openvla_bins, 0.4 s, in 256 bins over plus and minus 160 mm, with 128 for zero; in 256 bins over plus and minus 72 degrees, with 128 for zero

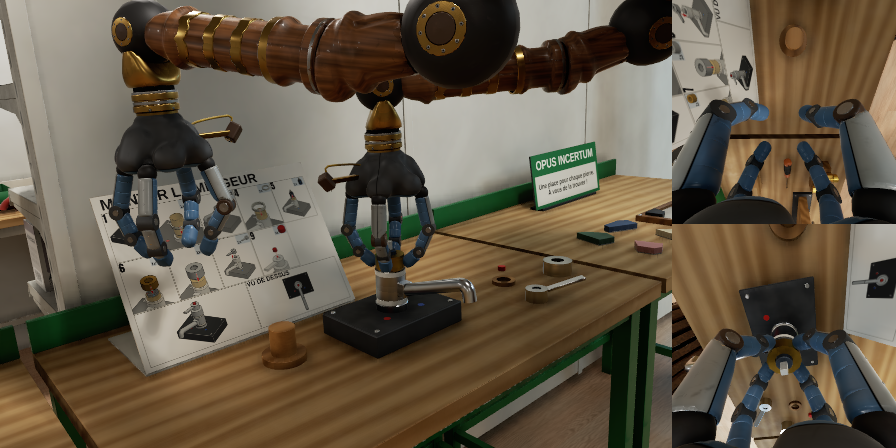R 90 55 990, 7 97 24, 28 -25 93, 42, tips 0 -30 179, 31 0 178, -1 31 178, -31 -1 179. L -222 28 819, 8 97 24, 99 -4 -13, 65, tips 0 43 179, 43 0 178, 0 -42 179, -43 0 179. Base. Camera 427, -7 -97 -24

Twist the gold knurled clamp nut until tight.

128 128 128 133 201 146 36 128 128 128 128 128 128 128 128 128 128 128 128 128 128 128 128 128 128 85 128 128 128 128 128 128 128 128 128 128 128 128 128 128 128
